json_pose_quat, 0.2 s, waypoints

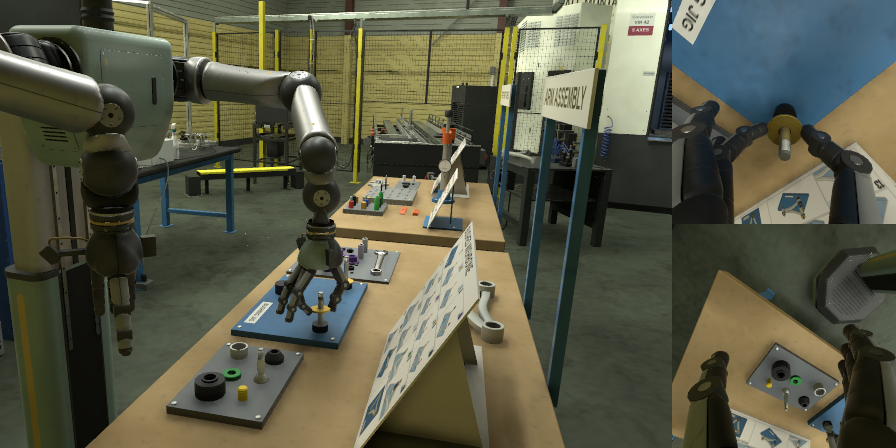R 375 -371 148, -1 0 -100, -71 71 1, 126, tips 0 -75 145, 23 74 147, 0 74 147, -23 74 147. L 564 1 61, 2 -3 -100, 71 70 0, 36, tips 0 28 145, 23 -79 145, 0 -25 146, -23 -77 145. Base. Camera 908 -986 499, -29 92 -24, 95 31 3
{"right": {"position": [0.375, -0.371, 0.148], "rotation": [0.003, 0.382, -0.924, -0.003], "gripper": 0.126, "thumb": [0.000, -0.075, 0.145], "index": [0.023, 0.074, 0.147], "middle": [0.000, 0.074, 0.147], "ring": [-0.023, 0.074, 0.147]}, "left": {"position": [0.564, 0.001, 0.061], "rotation": [0.014, 0.386, 0.922, -0.008], "gripper": 0.036, "thumb": [0.000, 0.028, 0.145], "index": [0.023, -0.079, 0.145], "middle": [0.000, -0.025, 0.146], "ring": [-0.023, -0.077, 0.145]}, "base": [0.000, 0.000, 0.000]}

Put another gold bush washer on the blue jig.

{"right": {"position": [0.374, -0.371, 0.149]}, "left": {"position": [0.563, 0.001, 0.042], "rotation": [0.015, 0.386, 0.922, -0.009], "gripper": 0.021, "thumb": [0.000, 0.019, 0.143], "middle": [0.000, -0.013, 0.142]}}
